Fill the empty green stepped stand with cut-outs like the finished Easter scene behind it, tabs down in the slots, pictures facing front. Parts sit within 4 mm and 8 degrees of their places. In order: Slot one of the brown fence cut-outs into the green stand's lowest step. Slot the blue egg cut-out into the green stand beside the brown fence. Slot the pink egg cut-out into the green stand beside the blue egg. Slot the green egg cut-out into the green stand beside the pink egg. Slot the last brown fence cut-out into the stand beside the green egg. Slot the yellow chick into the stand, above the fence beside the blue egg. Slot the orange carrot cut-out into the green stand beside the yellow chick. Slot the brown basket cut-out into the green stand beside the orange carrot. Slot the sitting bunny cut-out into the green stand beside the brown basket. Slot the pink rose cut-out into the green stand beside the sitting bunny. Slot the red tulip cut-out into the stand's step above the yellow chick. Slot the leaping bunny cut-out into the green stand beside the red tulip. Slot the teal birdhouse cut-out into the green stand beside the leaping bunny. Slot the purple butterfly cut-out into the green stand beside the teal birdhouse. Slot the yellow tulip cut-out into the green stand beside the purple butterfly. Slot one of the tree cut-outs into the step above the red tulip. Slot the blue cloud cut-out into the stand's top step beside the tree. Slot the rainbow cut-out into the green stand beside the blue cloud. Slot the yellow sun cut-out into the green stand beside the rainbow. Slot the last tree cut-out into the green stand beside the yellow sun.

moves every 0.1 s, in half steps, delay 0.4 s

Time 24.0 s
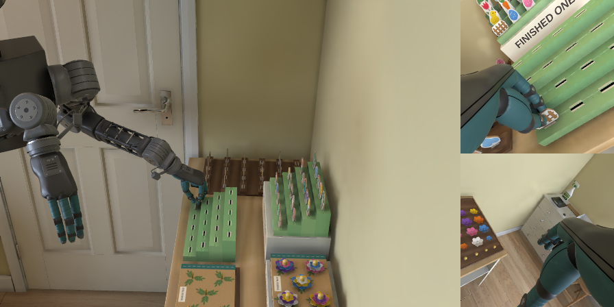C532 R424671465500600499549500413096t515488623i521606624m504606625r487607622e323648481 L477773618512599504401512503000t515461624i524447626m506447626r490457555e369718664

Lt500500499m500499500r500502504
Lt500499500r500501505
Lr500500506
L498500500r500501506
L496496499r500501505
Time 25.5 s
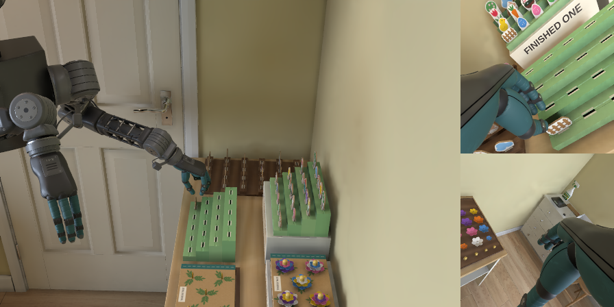C532 R424671465500600499549500413096t515488623i521606624m504606625r487607622e323648481 L479764621512599504401512503016t515469625i523438626m506438626r490460566e370716668

L557502576496502499500e533480520
L544504561e520504500
L528508539e510516492
L516508522500500498500e504516491
L506504510
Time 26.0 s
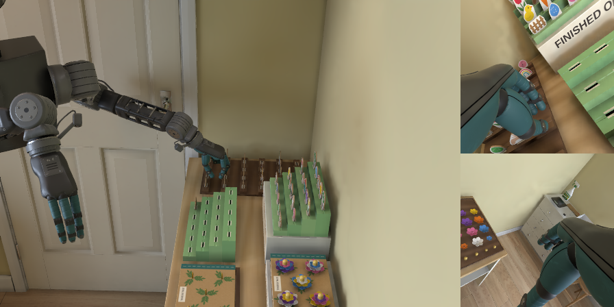C532 R424671465500600499549500413096t515488623i521606624m504606625r487607622e323648481 L495762642512599501401512505016t515469625i523438626m506438626r490460566e381705679

hold
hold
hold
L500516498
L501530496
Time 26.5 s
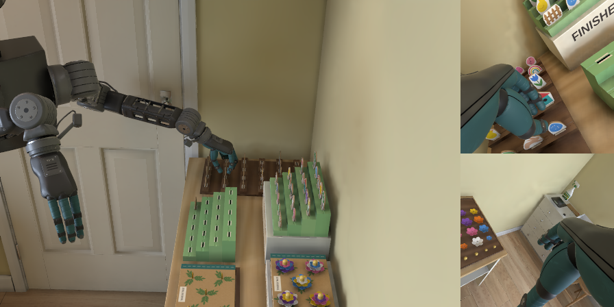C532 R424671465500600499549500413096t515488623i521606624m504606625r487607622e323648481 L501763650513599500401513505016t515469625i523438626m506438626r490460566e384707678

L501542496498500500500
L500542498t500494500i500507500m500506500
L500536500
L500522500t500494500i500508499m500506500
L500510500t500495500i500507499m500506500
L500504500t500495500m500506500
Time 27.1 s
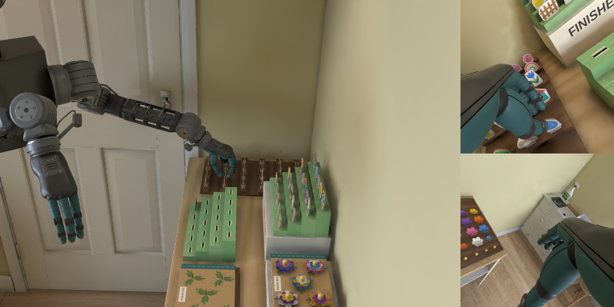C532 R424671465500600499549500413096t515488623i521606624m504606625r487607622e323648481 L501768649513599500401513505016t515469625i523438626m506438626r490460566e385709677

Lt500498499i500501499m500501499
Lt500494497i499503498m500501498r500500499
Lt501489496i499504498m499503497r500500497
Lt501488496i499506498
L500498500m499504498r500500497
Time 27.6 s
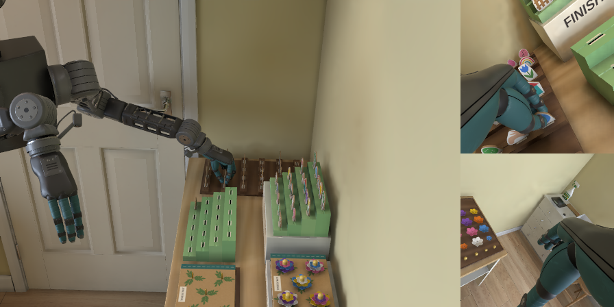C532 R424671465500600499549500413096t515488623i521606624m504606625r487607622e323648481 L501774649514599500401514505000t515462625i524447626m507446626r490460566e385711675

L500490500t501490497m500505498r500500497
L500480500
L498460498r500500497
L496446491
L486438472i498506498r500499497
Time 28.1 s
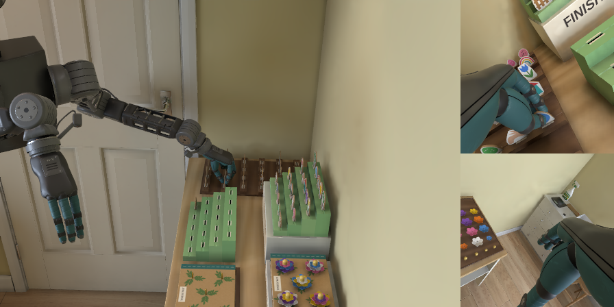C532 R424671465500600499549500413096t515488623i521606624m504606625r487607622e323648481 L501774649513599500401513505000t515460624i524447625m506446625r490460563e385711675

L472442449
L461454428500498502500
L454470414m499504498r500499498
L451482407500498500500
L450492405500498500500
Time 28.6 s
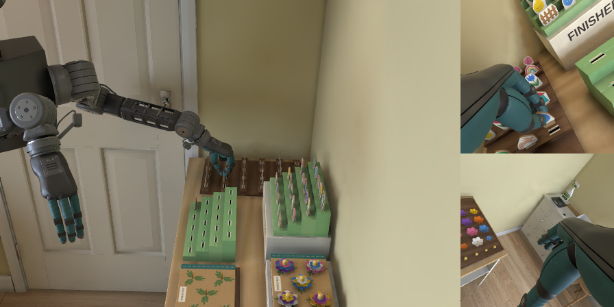C532 R424671465500600499549500413096t515488623i521606624m504606625r487607622e323648481 L500763647514599500401514505000t515461624i524448625m507446625r490460559e383709677

L450500405500496500500r500498499e482536461
L451508407
L454522414
R500500500 L460536423500498502500e500516482
L471548446e519494515
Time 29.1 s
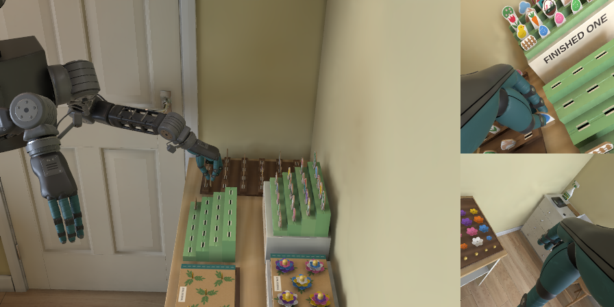C532 R424671465500600499549500413096t515488623i521606624m504606625r487607622e323648481 L488756626513599500401513503000t515461624i524448626m506446625r490458556e377715670

L486552472e530482531
L494546488e525484526
L497530495e516488518
L498514500e508494510
hold
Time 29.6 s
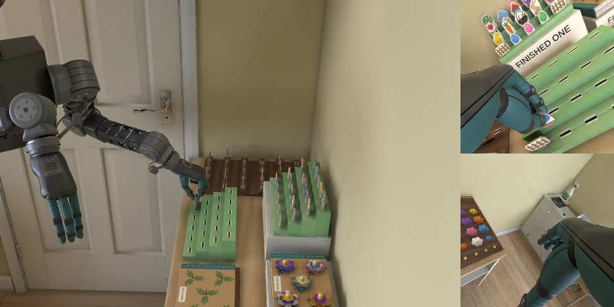C532 R424671465500600499549500413096t515488623i521606624m504606625r487607622e323648481 L477762605513599500401513501000t515461624i524448626m506446625r490456555e376721664

hold
hold
L502500500t502489496i498507497
hold
L500500500500498500500
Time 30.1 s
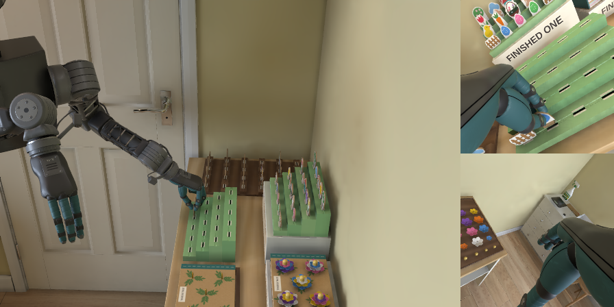C532 R424671465500600499549500413096t515488623i521606624m504606625r487607622e323648481 L476769604513599500401513501000t515461624i524448626m506446625r490456555e379718668

L500502498500494500500e504502499
L500502498500492500500e511498505
L502504500e516492510
Le515490514
L500506500e515490516
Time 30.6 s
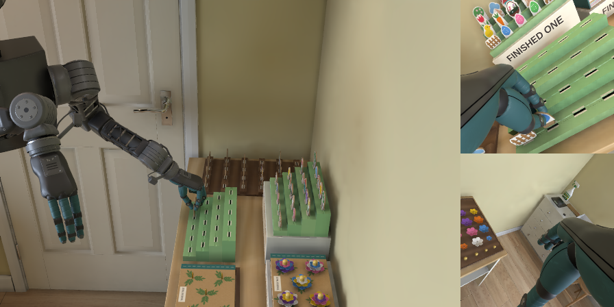C532 R424671465500600499549500413096t515488623i521606624m504606625r487607622e323648481 L476769604513599500401513500000t515461624i523448625m506446625r490456555e379719668

L500508500e515490514
L500510500e516490512
L500512500e512492509
L500512500e505498503
L500512500m500503499
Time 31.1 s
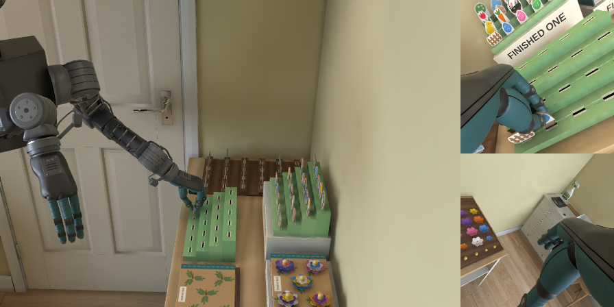C532 R424671465500600499549500413096t515488623i521606624m504606625r487607622e323648481 L477770604513599500401513497000t515461624i523448625m506446625r490456555e383717670

L500508500
L500504500
hold
hold
Lt501494498i499504498m500502499
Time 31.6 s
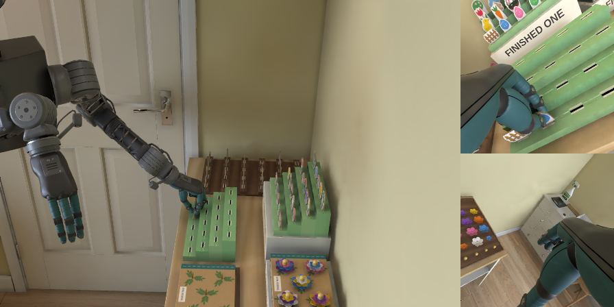C532 R424671465500600499549500413096t515488623i521606624m504606625r487607622e323648481 L477773604513599500401513497000t515461624i523448625m506446625r490456555e385716672

Lt500499500i500501500m500501500
Lt500502500i500498500m500498500
Lt500503500i500497500m500496500
Lm500497500
Lm500498500
L498500500i500497500r500502504
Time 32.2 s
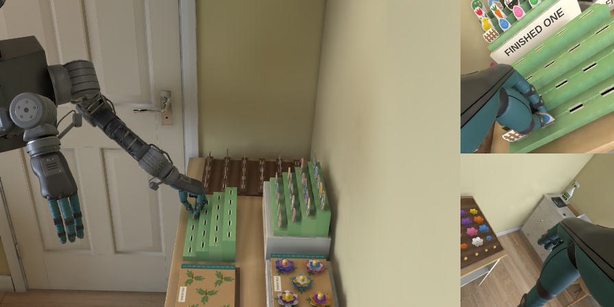C532 R424671465500600499549500413096t515488623i521606624m504606625r487607622e323648481 L477773604513599500401513497000t515461624i524448625m506446626r490456555e385716671

Lr500503506
L498498500r500503506
L498492502r500501506
L498482502t500504500i500495500m500496500r500500505
L500468500
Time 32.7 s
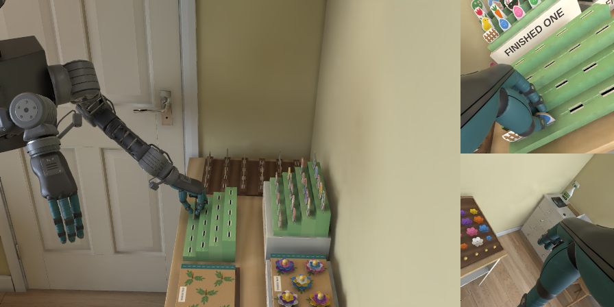C532 R424671465500600499549500413096t515488623i521606624m504606625r487607622e323648481 L477773604513599500401513497006t515464624i524444625m506442626r490457556e385716671

L507454504m500496500r500500502e511486513
L520440511
L539438525e513496505
L567452540500502500500e514512493
L585470552e521520486
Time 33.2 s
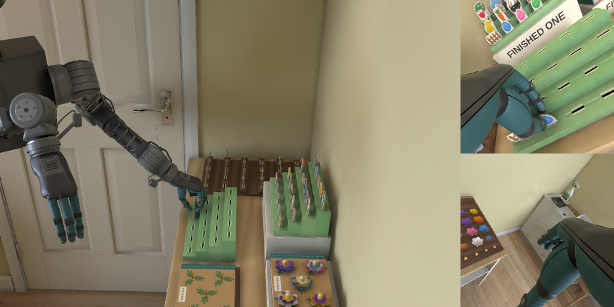C532 R424671465500600499549500413096t515488623i521606624m504606625r487607622e323648481 L476770604513599500401513497012t515467624i524439625m506440625r490459565e385715672

L598486559500502498500
L599496561500502498500
L599504561
L599506561500502500500e563480512
L600506559500504500500e565476510
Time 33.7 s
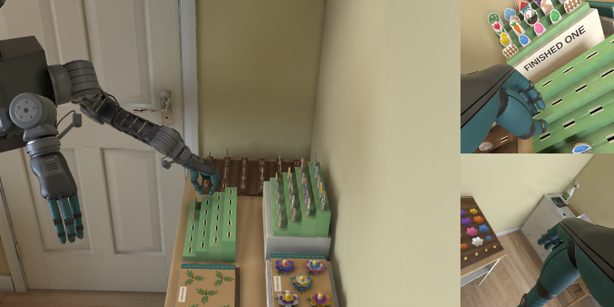C532 R424671465500600499549500413096t515488623i521606624m504606625r487607622e323648481 L489757611513599500401513498015t515468624i524438625m506438626r490460566e389715673

L599504561500504498500e566476507
L597504561e565478502
L597506561500502498500
L599506561500504498500
L599506561
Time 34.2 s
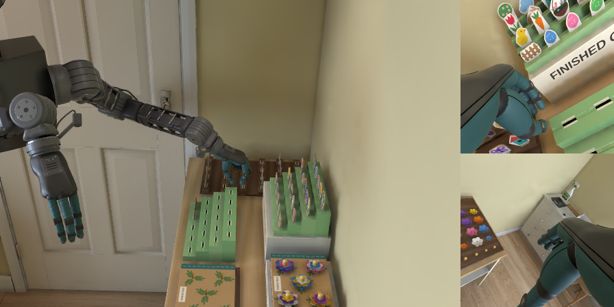C532 R424671465500600499549500413096t515488623i521606624m504606625r487607622e323648481 L514758627512599500401512501015t515468624i524438625m506438626r490460566e405712675

L597506561500502500500
L596508558500502500500
L596508558
L592508555502502498500
L579510548
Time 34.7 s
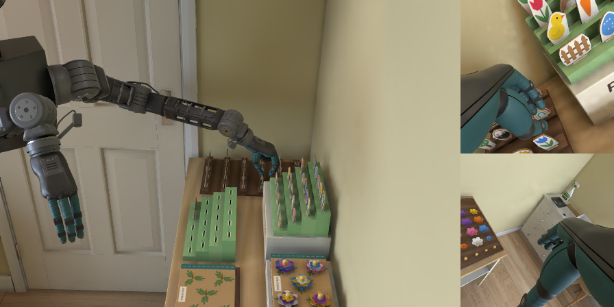C532 R424671465500600499549500413096t515488623i521606624m504606625r487607622e323648481 L540759643513599500401513504015t515468624i524438625m506438626r490460566e424705673

L561510538
L539512525
L522510513
L509506506
hold
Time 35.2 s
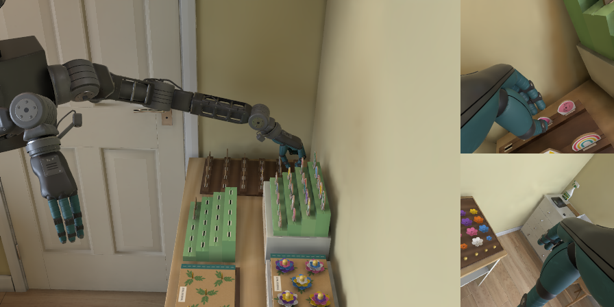C532 R424671465500600499549500413096t515488623i521606624m504606625r487607622e323648481 L564761657513599500401513506015t515468624i524438625m506438626r490460566e445698663

hold
hold
hold
L500514500498500500500
L500530500
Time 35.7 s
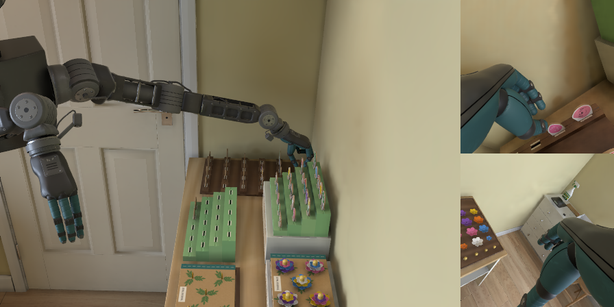C532 R424671465500600499549500413096t515488623i521606624m504606625r487607622e323648481 L570762661513599500401513505015t515468624i524438625m506438626r490460566e452697656

L498544498
L500546498t500495500i500504500m500505500
L500536498
L500522498i500505500m500506500
L500512500500502500500t500496500i500505500m500506500
Lt500496500i500505500m500506500
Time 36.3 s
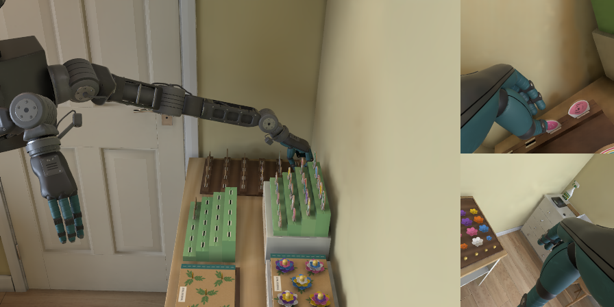C532 R424671465500600499549500413096t515488623i521606624m504606625r487607622e323648481 L570768660513599500401513505015t515468624i524438625m506438626r490460566e454699653

Lt500496500i500505500m500505500
Lt500501500i500505500m500501499
Lt501496498i500501499m500503498
Lt501491496i499502498m500504497r500500498
L500498502t501486495i499502498m500506497r500500497
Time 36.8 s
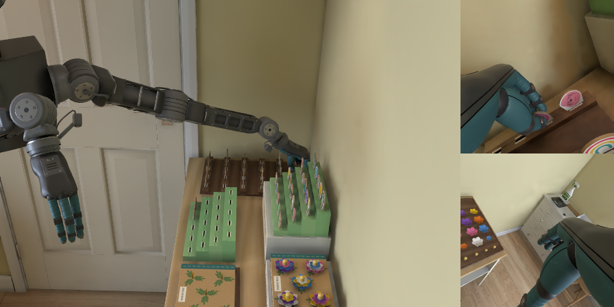C532 R424671465500600499549500413096t515488623i521606624m504606625r487607622e323648481 L570773660514599499401514506002t515462624i524444625m506446626r490460566e456700647

L500490502t501488496i499504498
L500476502t501490497r500500497
L498456500r500500497e482482545
L494436499e472474559
L479422491500500502500r500500497e454484568
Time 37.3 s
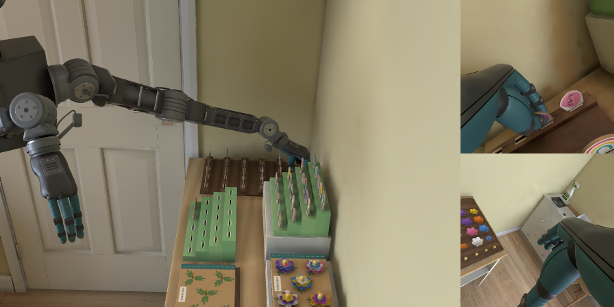C532 R424671465500600499549500413096t515488623i521606624m504606625r487607622e323648481 L570773660514599499401514506000t515461624i524446625m507447625r490460564e456700647

L460416485e441496571
L433426479500498500500
L416444471r500499498
L402470464e404534546
L395486458e404550526
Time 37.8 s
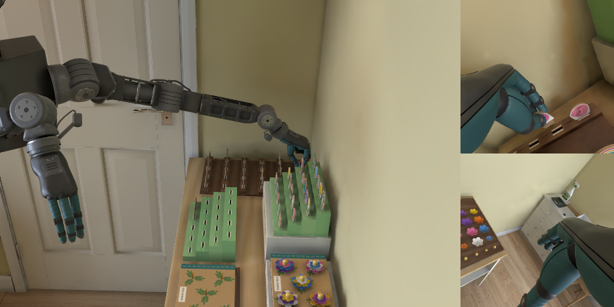C532 R424671465500600500549500413096t515488623i521606624m504606625r487607622e323648481 L568761659513599499401513506000t515460624i524446625m507447625r490460560e450697659

L393498456498498502500r500499498
L394504454
L397506448
L399508440500500502500e417550488
L405508432500498502500e426554475
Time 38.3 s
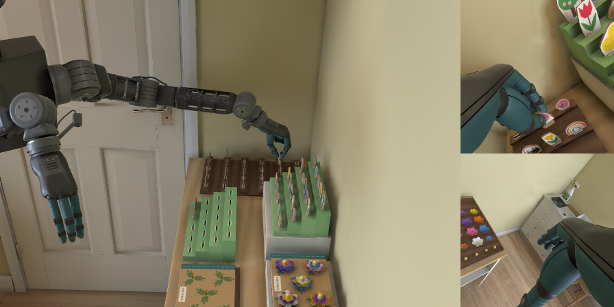C532 R424671465500600499549500413096t515488623i521606624m504606625r487607622e323648481 L546748652514599500401514505000t515460624i524446625m507447625r490459557e427702674

L410508425
L417504420
L422504417500500502500
L425504414500498502500
L425504412
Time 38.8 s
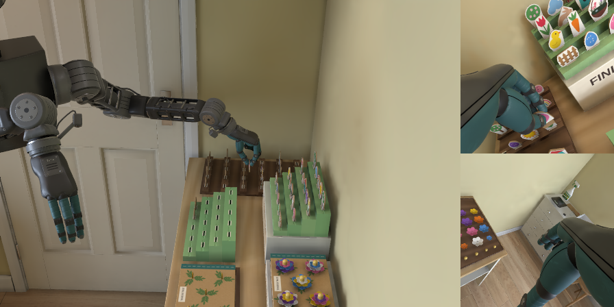C532 R424671465500600499549500413096t515488623i521606624m504606625r487607622e323648481 L520749639514599500401514503000t515460624i524446625m507447625r490458556e405713673

L425504412e473518482
L425506414e482510490
L427512414e488510489
L430522417500498502500e495508493
L437540424e499504494
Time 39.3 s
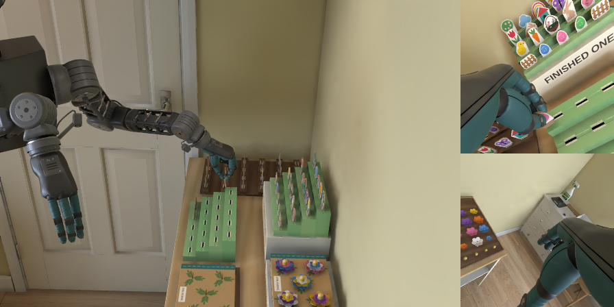C532 R424671465500600499549500413096t515488623i521606624m504606625r487607622e323648481 L500750618513599500401513501000t515460624i524446625m507447625r490458556e393720668

L446554439e490510488
L462566459e490508490
L479566475e497502497
L493552492e507496506
L500534498e510494508
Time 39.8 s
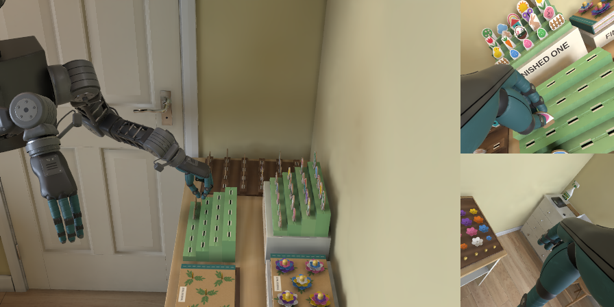C532 R424671465500600499549500413096t515488623i521606624m504606625r487607622e323648481 L481754596513599500401513500000t515460624i524446625m507447625r490458556e390723665

L500516500e508494508
L500504500
hold
hold
hold
